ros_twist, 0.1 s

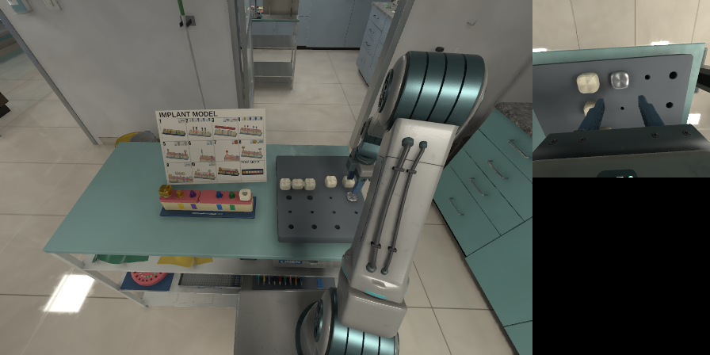R 508 -166 128, -1 1 -100, -100 1 1, 56. Base. Camera 1 149 736, 66 -1 -75, -2 -100 0

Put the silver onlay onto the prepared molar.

twist: {linear: {x: -0.003, y: -0.036, z: -0.113}, angular: {x: 0.00, y: 0.00, z: 0.00}}
gripper: {position: 0.056}
cmd_vel: {linear: {x: 0.000, y: 0.000}, angular: {z: 0.00}}
